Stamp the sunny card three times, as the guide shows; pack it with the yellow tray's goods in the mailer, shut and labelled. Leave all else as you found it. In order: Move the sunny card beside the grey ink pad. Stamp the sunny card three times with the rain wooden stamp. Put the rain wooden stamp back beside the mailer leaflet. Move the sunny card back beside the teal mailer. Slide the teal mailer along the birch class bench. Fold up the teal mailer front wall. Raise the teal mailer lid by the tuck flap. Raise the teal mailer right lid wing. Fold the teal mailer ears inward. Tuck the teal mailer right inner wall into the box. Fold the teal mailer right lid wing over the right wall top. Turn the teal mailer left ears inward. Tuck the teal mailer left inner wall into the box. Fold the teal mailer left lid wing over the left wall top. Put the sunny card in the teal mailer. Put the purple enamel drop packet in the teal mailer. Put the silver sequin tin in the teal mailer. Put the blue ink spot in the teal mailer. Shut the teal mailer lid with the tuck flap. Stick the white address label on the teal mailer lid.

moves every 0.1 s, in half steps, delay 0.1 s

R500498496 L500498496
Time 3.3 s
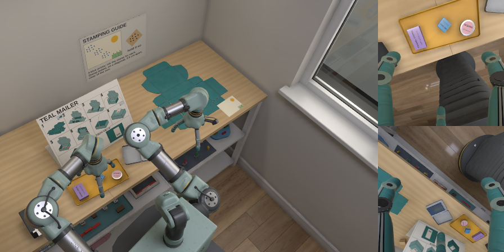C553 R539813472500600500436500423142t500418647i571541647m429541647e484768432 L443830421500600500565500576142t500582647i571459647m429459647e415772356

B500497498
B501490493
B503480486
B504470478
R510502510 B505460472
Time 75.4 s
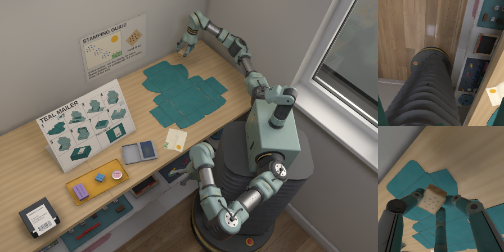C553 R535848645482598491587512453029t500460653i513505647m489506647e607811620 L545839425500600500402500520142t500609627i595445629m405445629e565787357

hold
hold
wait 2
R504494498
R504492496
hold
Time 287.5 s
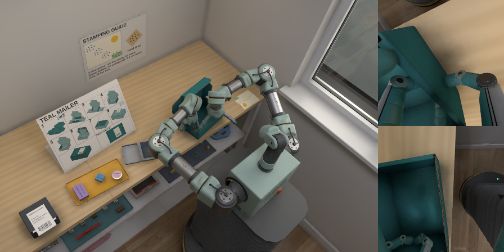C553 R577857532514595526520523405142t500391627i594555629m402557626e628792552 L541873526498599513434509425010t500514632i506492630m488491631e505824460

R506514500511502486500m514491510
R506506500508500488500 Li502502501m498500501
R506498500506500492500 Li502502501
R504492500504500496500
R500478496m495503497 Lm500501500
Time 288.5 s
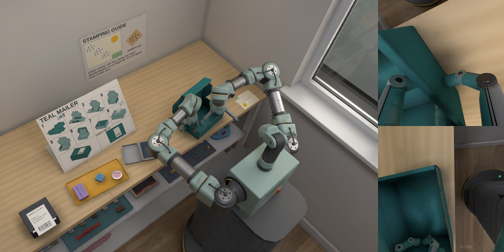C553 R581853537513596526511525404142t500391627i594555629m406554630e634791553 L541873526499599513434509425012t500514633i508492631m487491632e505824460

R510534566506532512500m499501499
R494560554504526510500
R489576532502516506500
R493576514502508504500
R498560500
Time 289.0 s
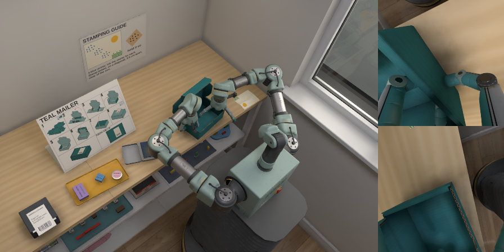C553 R582864550511596526490527404142t500391627i594555629m405555629e641798558 L541873526499599512434508425012t500514633i508492631m487491632e505824460

R500544496
R500530496
R500522498
R502518498502500496500
R502514498502500494500
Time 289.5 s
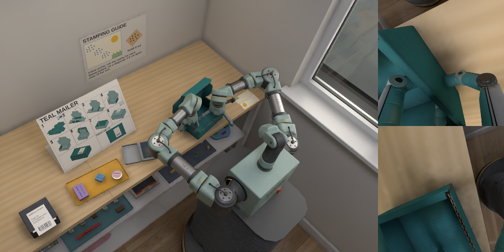C553 R582873550511596527489528405142t500391627i594555629m405555629e640805560 L541873526499599512434508425012t500514633i508492631m487491632e505824460

R504512498504500492500
R504514498504500492500
R504518500504500490500
R504522500504500488500
R504522500
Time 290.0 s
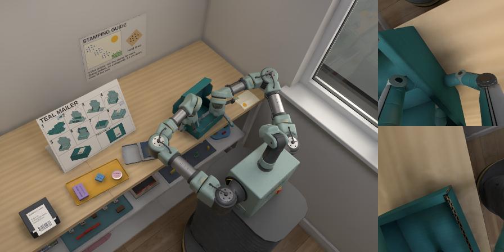C553 R582874550512595528490530405142t500391627i594555629m402555627e639806560 L541873526498599512434508425012t500514633i508492631m487491632e505824460

Rm503500502
Rm504501503
Rm505501503
hold
Rm507500505 Lt500499500
L500496498i500501500
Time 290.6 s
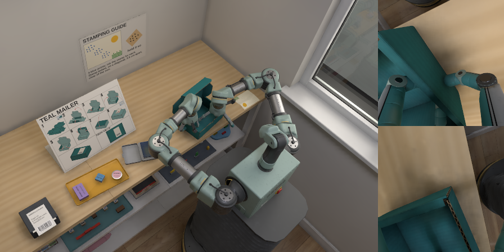C553 R582875550511595528489529405142t500391627i594555629m402556626e640807560 L541873526499599512434508425012t500514633i508492631m487491632e505824460

Rm507500505 L502494500t500501500i501500500m499500500
Rm508500505 Lt500502500i502499500m498499500
L502486498t500504500i504498500m497498500
Rm508499505 L500450494t500504499i505498500m496497500
Rm508499505 L496406490502502502500t500512500i513494500m489494500
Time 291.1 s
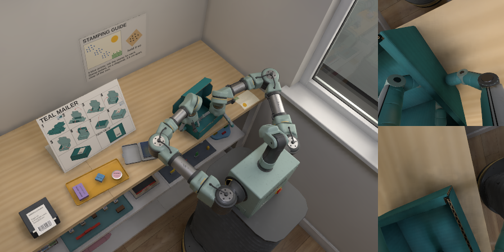C553 R582875550510595528489529405142t500391627i594555629m403556627e640807560 L541872526499599512434508425017t500518633i510491631m485490632e505824460

Rm508499505 L485384483500512502500t500510500i512495501m492496500
L473392473498526502500i510496501
L459426465496544502500m498499501
Rm508499505 L447458462496558502500
L441480460496566502500
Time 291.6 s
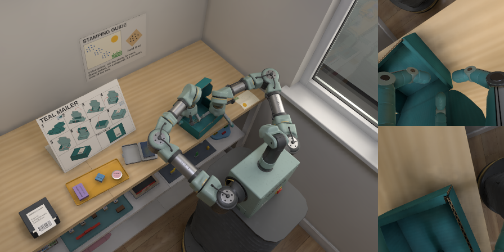C553 R582875550510596528489529405142t500391627i594555629m404555628e640807560 L536852521499599512422507438039t500528633i523486632m476486632e504809455

L441488460496568502500i501500500
L440488458498568502500
Rm508499505 L440488458498568502500
L440488458498568502500
L441488460498568502500
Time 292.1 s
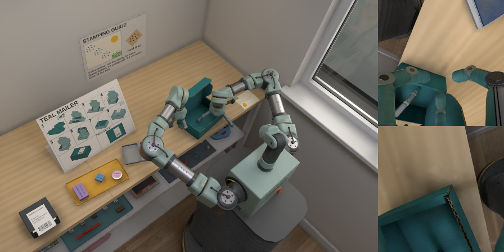C553 R582875550510596528489529405142t500391627i594555629m404555628e640807560 L522849511503600509401504489040t500528633i524486632m476486633e496804441

L441490460498568500500
Rm509499505 L441490460498568500500
L443488460500570500500
L445488462500566500500
L463490473500546500500
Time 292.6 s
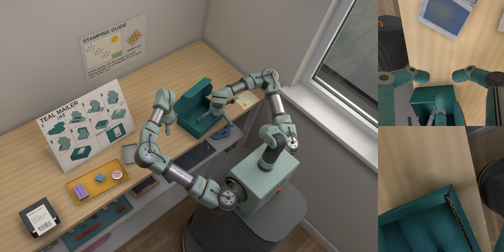C553 R582875550510596528489529405142t500391627i594555629m405555629e640807560 L511847503507600506406504535040t500528633i524486632m476486633e493801433

L482496487
L498498498500506500500
hold
Rm507499504
hold
hold
Rm507500504
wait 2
Lt500502502i502499502m498499502
Rm507499504 Lt500512509i512494510m488494510
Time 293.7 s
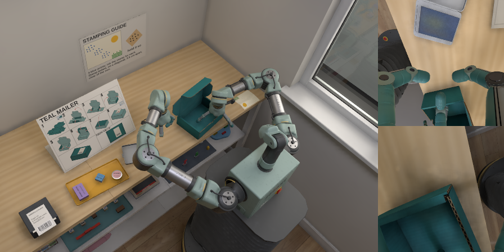C553 R582875550510596528489529405142t500391627i594555629m405555628e640807560 L507847501508600505413504548040t500528633i524486632m476486633e492800429

Lt500527514i529484516m471484515
Lt500546512i539478513m461478512
Lt500539506i535480505m465480505
Lt500526500i522487499m478487499
Lt500511498
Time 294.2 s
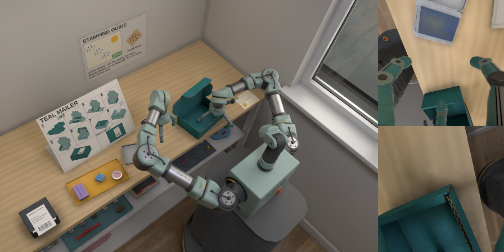C553 R582875550510596528489529405142t500391627i594555629m405555628e640807560 L507847501508600505413504548134t500575649i565462649m435462648e492800429

hold
hold
L479510529
L460522555
L447532578
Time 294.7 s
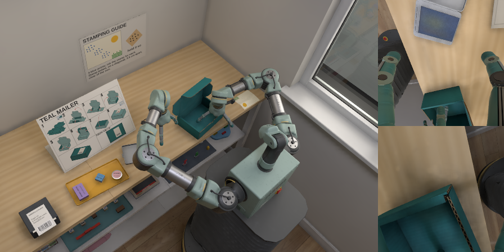C553 R582875550510596528489529405142t500391627i594555629m405555629e640807560 L507847501508600505413504548142t500582647i571459647m429459647e493800430

L453532582
L477526577
L503518572
L526510563
Rm506500504 L536506551
